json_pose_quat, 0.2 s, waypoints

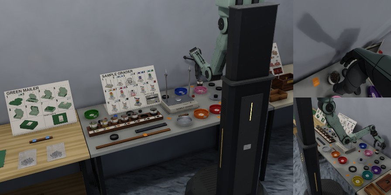R 689 -106 103, 0 0 -100, 57 -82 0, 74, tips 19 10 149, 31 102 150, 8 102 150, -13 48 79. Base. Camera -1335 847 957, 88 -21 -42, -26 -96 -6
{"arm": {"position": [0.689, -0.106, 0.103], "rotation": [0.000, -0.954, -0.299, 0.000], "gripper": 0.074, "thumb": [0.019, 0.010, 0.149], "index": [0.031, 0.102, 0.150], "middle": [0.008, 0.102, 0.150], "ring": [-0.013, 0.048, 0.079]}, "base": [0.000, 0.000, 0.000]}

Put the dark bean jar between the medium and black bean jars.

{"arm": {"position": [0.690, -0.105, 0.078], "rotation": [0.001, -0.954, -0.299, 0.000], "gripper": 0.063, "thumb": [0.019, 0.016, 0.149], "index": [0.031, 0.098, 0.150], "middle": [0.008, 0.097, 0.150], "ring": [-0.013, 0.049, 0.079]}}
